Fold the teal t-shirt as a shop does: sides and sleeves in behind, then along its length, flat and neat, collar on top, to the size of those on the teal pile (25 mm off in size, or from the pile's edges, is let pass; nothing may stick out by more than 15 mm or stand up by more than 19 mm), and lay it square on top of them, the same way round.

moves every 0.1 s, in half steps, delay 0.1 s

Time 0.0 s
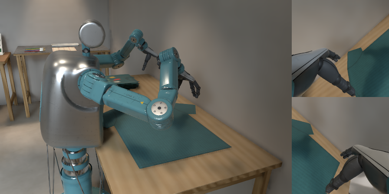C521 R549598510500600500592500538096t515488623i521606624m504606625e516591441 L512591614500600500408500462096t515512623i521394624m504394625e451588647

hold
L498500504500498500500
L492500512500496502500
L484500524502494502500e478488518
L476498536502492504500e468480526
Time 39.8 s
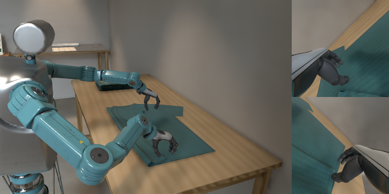C521 R526653475516599507591483537044t515517625i521576625m504576625e466612395 L513647585505600502408505462044t515482625i521424626m504424625e416596587

R480516490
R474508490
R472504488
R470502486
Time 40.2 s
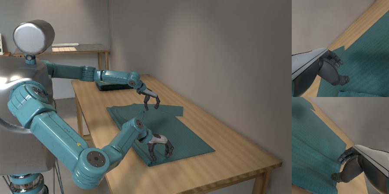C521 R520656473516598507591483537044t515517625i521576625m504576625e463613392 L513647585505600502408505462044t515482625i521424626m504424625e416596587

R472500486500500500500e484504480
R472498488
R474500488
R478500490
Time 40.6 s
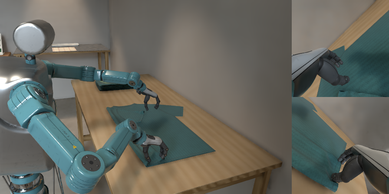C521 R515656470516598507591482537044t515517625i521576625m504576625e460613388 L513647585505600502408505462044t515482625i521424626m504424625e416596587

R480500492
R484500494
R488500494
R492500496
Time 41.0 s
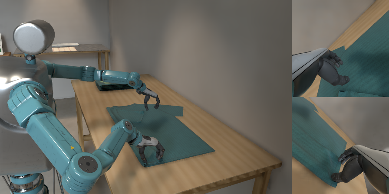C521 R511656468516598507591482537044t515517625i521576625m504576625e459613385 L513647585505600502408505462044t515482625i521424626m504424625e416596587

R494500498
hold
hold
hold
R494500498
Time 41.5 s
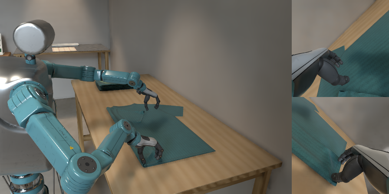C521 R510656468516598507591483537044t515517625i521576625m504576625e458612384 L513647585505600502408505462044t515482625i521424626m504424625e416596587

R490498496
R490488496500500502500
R494478496498500504500
R500472500496500506500
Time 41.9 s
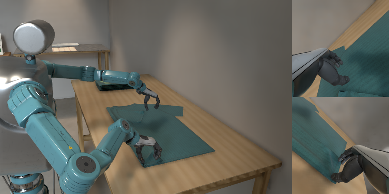C521 R508656467516599507591483537044t515517625i521576625m504576625e458612383 L513647585505600502408505462044t515482625i521424626m504424625e416596587

R506468504496500510500
R510468506496500512500
R514468506496500510500
R516474506496500508500
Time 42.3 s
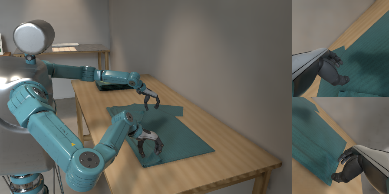C521 R509648468509600504592491538044t515517625i521576625m504576625e461609385 L513647585505600502408505462044t515482625i521424626m504424625e416596587

R516478506498500508500
R512484504498500506500
R508488502498500504500
R504496502
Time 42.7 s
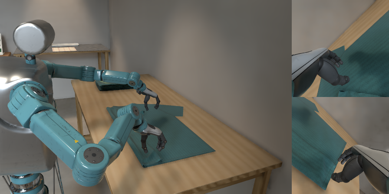C521 R512644468504600502592496538044t515517625i521576625m504576625e464607389 L513647585505600502408505462044t515482625i521424626m504424625e416596587

hold
hold
hold
B504500500
B513500500
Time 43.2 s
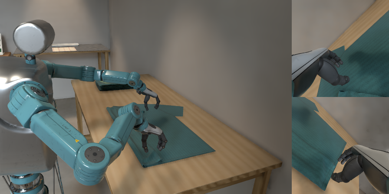C521 R512644469503600501593497538044t515517625i521576625m504576625e465607389 L513647585505600502408505462044t515482625i521424626m504424625e416596587

L502502502 B526500500
B539500500
R504502500 B550500500
B557500500
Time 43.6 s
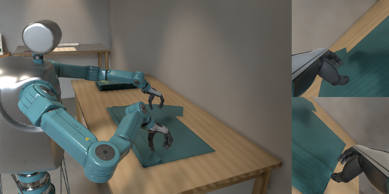C521 R521644472504600501592496538044t515517625i521576625m504576625e474607393 L522646589505600502408506462044t515482625i521424626m504424625e426596591

B560500500
B560500500
B557500500
B550500499
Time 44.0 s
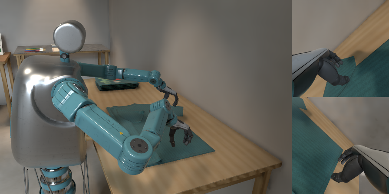C521 R545644482503600501592496538044t515517625i521576625m504576625e498607403 L547647599505600502408505462044t515482625i521424626m504424625e449596601

B539500499
B527500500
B513500500
hold
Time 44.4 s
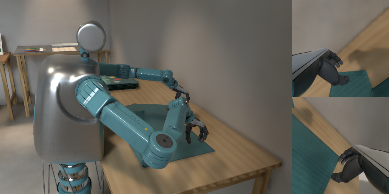C521 R562644489503600501593497538044t515517625i521576625m504576625e515607410 L564647605505600502408505462044t515482625i521424626m504424625e466596608

hold
hold
hold
hold
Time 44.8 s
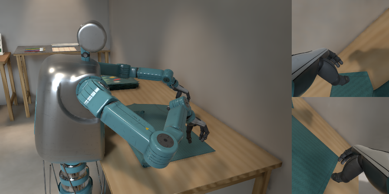C521 R562644489503600501593496538044t515517625i521576625m504576625e515607410 L564647605505600502408505462044t515482625i521424626m504424625e467596608

hold
R502500500t500501500 L500500502t500499500i500501500m500501500
R510500504 L500500510t500498500
R520500510t501510498i500494499m500497499 L500500518t500491498i500506499m500503499
R532504516500500502500t500502500i500498500m500498500 L498502534498500502500t500498500i500503500m500502500
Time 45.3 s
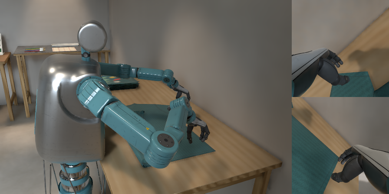C521 R563644489503600501593496538044t515518625i521576625m504576625e516607410 L564647606505600502408505462042t515482625i521424626m504424625e467596608

R544508518t500506499i500497500m500498500 L498506544498500504500t500493499i500505499m500503499
R550512521498500502500t501515497i500491499m500494499 L497508550498500504500t501486497i500509498m500506499
R550516521498500502500t500501500i500499500m500499500 L499510550498500504500t500499500i500501500m500501500
R544522520498500502500t500508498i500494499m500496499 L499514548498500504500t500505501i500497501m500500501
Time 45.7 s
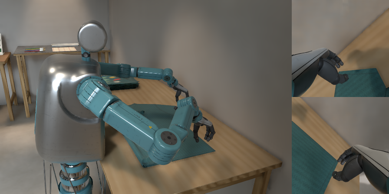C521 R572645493502600501593498538032t516526623i521571625m504573625e519608417 L564648614503600501408503462029t516474623i521431624m504428624e467595608

R538526516500500502500t499491502i500504501m500501501 L500518542500500504500t499509502
R532536512 L498530536
R526544508 L500538530
R516544504 L500538518
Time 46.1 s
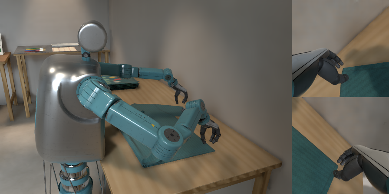C521 R580651497500600500593500538031t515525624i521570625m504572625e521609424 L563652624500600500407500462034t515478624i521428625m504428625e469596606

R506536500 L500532508
R500526500 L500526502
R498518500 L500518500
R500510500
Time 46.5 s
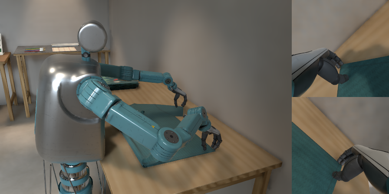C521 R582658497500600500593500538035t515522624i521572625m504572625e521612425 L563658626500600500408500462035t515478624i521428625m504428625e471598602

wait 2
Rt500499500
L500502500
R498504500t500506500i500495500m500495500 Lt500494500i500505500m500505500
R496504498t500505500 L498504498
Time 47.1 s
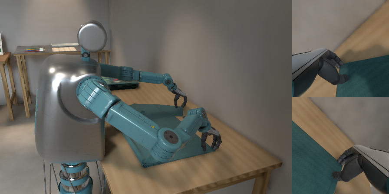C521 R582660497500600500593500538035t515522624i521572625m504572625e521612425 L563660626500600500408500462035t515478624i521428625m504428625e471599602

Ri500495500m500495500 L496504498i500505500m500505500
R496506498t500505500i500495500m500495500 L494504498t500495500i500505500m500505500
R496506498t500505500i500495500m500495500 Lt500495500i500505500m500505500
R494506498i500495500m500495500 L496504498t500495500i500505500m500505500
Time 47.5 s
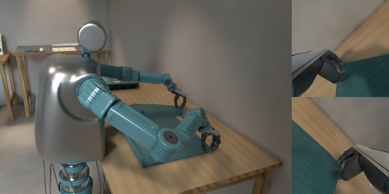C521 R581659497500600500593500538025t515526624i521566625m504566625e520612425 L563660626500600500408501462024t515473625i521433625m504434625e470599603

R496506496t501505500i500494500m500495500 L496504498t500495500i500506500m500505500
R496506496t501505500i500494500m500495500 L494504498t500495500i500505500m500505500
R496506496t501505500i500494500m500495500 Lt500494500i500506500m500505500
R496506498t500506500i500494500m500495500 L496504498t500494500i500506500m500506500
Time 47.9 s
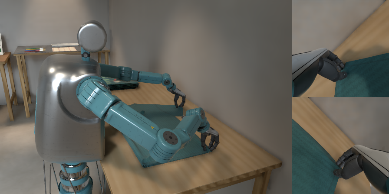C521 R580659497500600500593500538014t515531625i521559626m504560626e520612424 L562660625500600500408501462013t515468625i521439626m504440626e469600605

R496506498t500506500i500494500m500495500 L496504500t500494500i500506500m500506500
R494506498t500506500i500494500m500494500 L494504500t500493500i500506500m500506500
R494506496t500507500i500493499m500494500 L496504498t500493499i500507499m500506499
R496506496t501507499i500493498m500494499 L496504498t500492499i500507498m500506499
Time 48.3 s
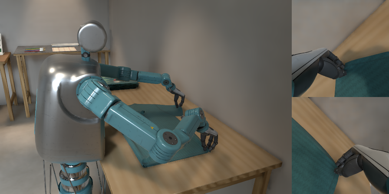C521 R580659496500600501593500538003t515536625i521553626m504554626e520613423 L561659625500600500408501462001t515462625i521446626m504446626e467600606

Rt500508499m500493499 L496506498i500507498m500506499
Rt501512496i499492497m500496497 Lt501483494i499511496m501505497
Rt502527490i497483493m501491495 Lt503469486i497521491m501510494
R498508498t505539480i496475487m501487492 Lt505459478i496528486m501513492
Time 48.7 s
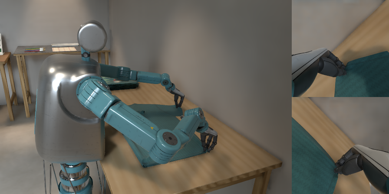C521 R579659496501600501593499538000t515537626i522551626m504551627e520612423 L560659625500600500408501462000t515461626i522447626m504450626e466600607

Rt505542478i495473486m501486493
Rm500487493 Lt505460478
hold
Lm499513492
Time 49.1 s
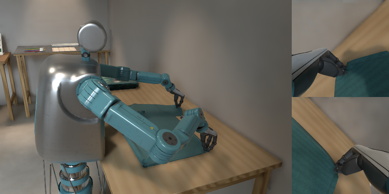C521 R579659496500600501593499538000t515538625i522550625m504548625e519613423 L560660625500600500408500462000t516460626i522449626m506450626e466600607

hold
hold
hold
hold
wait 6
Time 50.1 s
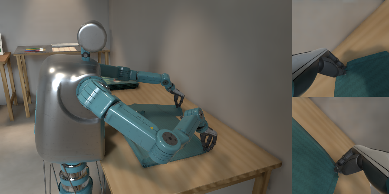C521 R579659496500600501593499538000t515538625i522550625m505548625e519613423 L560660624500600500408500462000t515460625i522449626m504450625e466600607

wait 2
R500504498 L500496500
R498500498 L498484500
R498494498 L494468498
R496488498 L488454496e482476528
R494482498 L480444492
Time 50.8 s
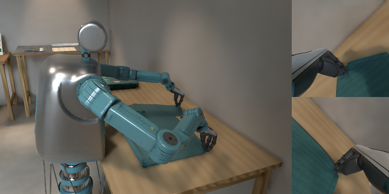C521 R579659496500600500593500538000t515538625i522550625m505548625e519612422 L559656624500600500408500462000t515460625i522449626m504451625e465599609

R492478496 L470438488t505460478
R492478496 L460438484
R490478496 L456438482
R486480494 L454440479
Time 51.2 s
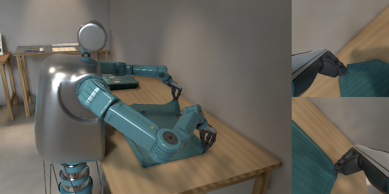C521 R577655495500600500593500538000t515538625i522550625m505548625e520611421 L554644622500600501408501462000t514458625i522449626m505454623e458594617

R484480492 L452444479
R484482494 L452446479
R484482494 L452446479
R482484492 L450448479e466474524
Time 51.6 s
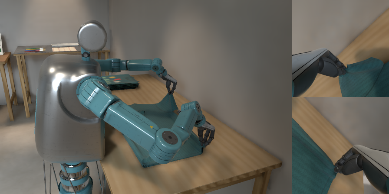C521 R574651494500600500593500538000t515538625i522550625m505548625e519609418 L544632618501600501408501462000t514458625i522449626m505454623e449590624

R482486492 L448448479
R480488492 L444448477
R478490492 L442452475
R478492490 L442462475
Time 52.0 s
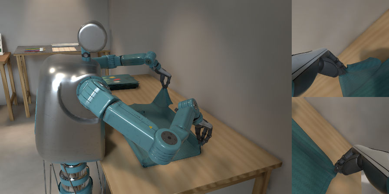C521 R570647492500600500593499538000t515538625i522550625m505548625e518608416 L533621613501600501408501462000t514458625i522449626m505454623e442586629

R482494492 L446472475
R486496494 L452482479
R488500496 L460488484
R490500496 L470494488
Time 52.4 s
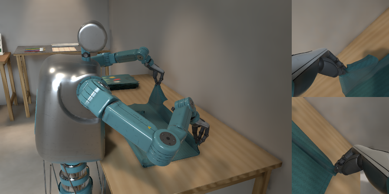C521 R566646490500600500593500538000t515538625i522550626m505548625e517607413 L521615609501600501408501462000t513458625i522449626m505454623e434583632

R494500496 L480498490
R496500498 L490500496
hold
hold
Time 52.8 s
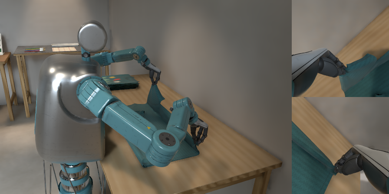C521 R565646490500600500593500538000t515538625i522550626m505548625e517607412 L517614607500600501408501462000t513458625i522449626m505454623e432583633

hold
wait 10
R502500502 L502500500 B499500500
R504500502 L504500502 B498500500
R508500502 L506500502 B496500500
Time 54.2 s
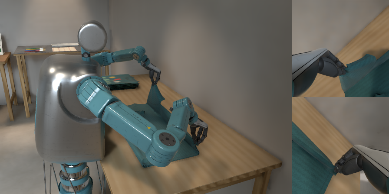C521 R565646490500600500593500538000t515538625i522550626m505548625e517607412 L517614607500600500408500462000t514458625i522449626m505454623e432583633

R510500504 L510500504 B495500500
R512500506 L512500504 B493500500
R514500506 L516500506 B492500500
R518500506 L518498508 B491500500
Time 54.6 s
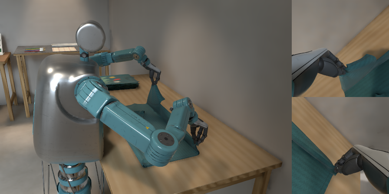C521 R565646490500600500593500538000t515538625i522550626m505548625e515607412 L517614607500600500408500462000t514458625i522449626m505454623e431583631

R520500508 L520498508 B490500500
R522500510 L522500510e512494496 B489500500
R524498510e506506520 L524500510 B487500500
R526500510 L526500510 B486500500
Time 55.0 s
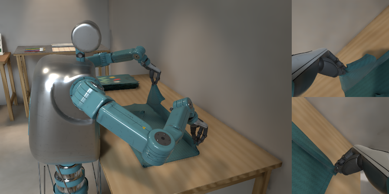C521 R565646490500600500593500538000t515538625i522550626m505548625e513607414 L517614607500600500408500462000t514458625i522449626m505454623e430583629

R528502510 L526500510 B486500500
R530500512 L528500512 B485500500
R530500512 L532500512 B484500500
R530498512 L530500512 B484500500
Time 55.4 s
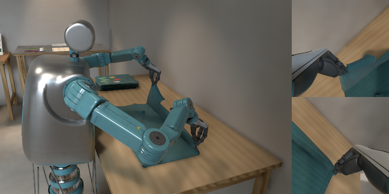C521 R565646490500600500593500538000t515538625i522550626m505548625e509608416 L517614607500600500408500462000t514458625i522449626m505454623e428583625

R532498512 L532500512 B484500500
R534500514 L534500514 B484500500
R532500514 L532500514 B484500500
R532500512 L530498512 B484500500
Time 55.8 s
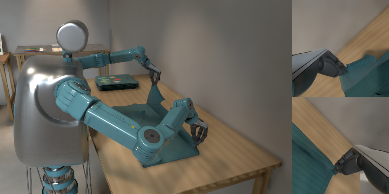C521 R565646490500600500593500538000t515538625i522550626m505548625e505607418 L517614607500600500408500462000t514458625i522449626m505454623e426583620

R532500512 L532498512 B483500500
R530500512 L532500512 B484500500
R528500512 L530500512 B485500500
R528500512 L528500512 B486500500
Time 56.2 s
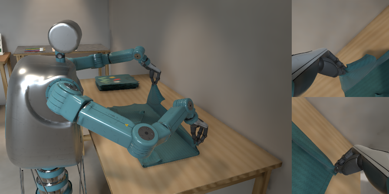C521 R565646490500600500593500538000t515538625i522550626m505548625e500606421 L517614607500600500407500462000t513458625i522449626m505454623e425582614

R528500510 L528500510 B486500500
R526498510 L524500510 B487500500
R524500510 L522500510 B488500500
R520502510 L522500510 B489500500
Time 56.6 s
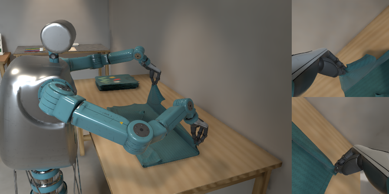C521 R565646490500600500593500538000t515538625i522550626m505548625e496605424 L517614607500600500408500462000t513458625i522449626m505454623e424582609

R520500508 L520500508 B490500500
R516500506 L516498506 B491500500
R514500504 L514500506 B493500500
R510500504 L512500504 B495500500
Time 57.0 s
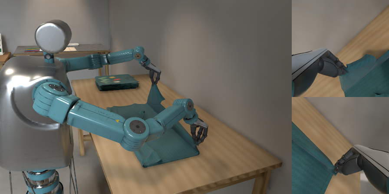C521 R565646490500600500593500538000t515538625i522550626m505548625e493604427 L517614607500600500408500462000t513458625i522449626m505454623e423581605

R508500504 L510500502 B496500500
R506500502
L502500502 B499500500
hold
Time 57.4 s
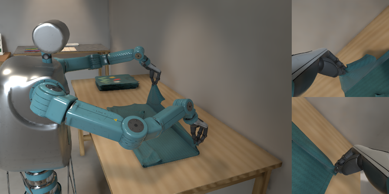C521 R565646490500600500593500538000t515538625i522550626m505548625e492603428 L517614607500600500408500462000t513458625i522449626m505454623e423581603

hold
R500500500
hold
hold
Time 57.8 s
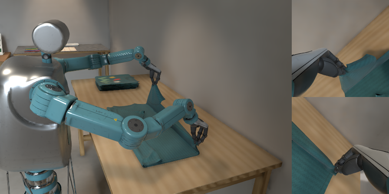C521 R565646490500600500593500538000t515538625i522550626m505548625e492603428 L517614607500600500408500462000t513458625i522449626m505454623e423581603

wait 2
R498500498 L492500496
R494500498500500498500 L484502494500500498500
R490502496 L472504490502500496500
R488502496502500496500 L462508486502500496500
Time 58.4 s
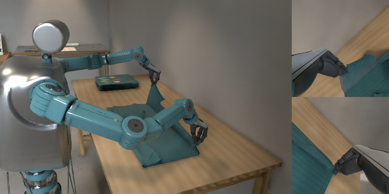C521 R565646490501600500593499538000t515538625i522550626m505548625e491603428 L516614606501600500408501462000t513458625i522449626m505454623e422582604

R486504494502500496500 L450516479502500494500
R484504492502500494500 L444526477502500494500
R482506492502500494500 L442536477502500494500
R482508492504500494500 L446542477502500494500
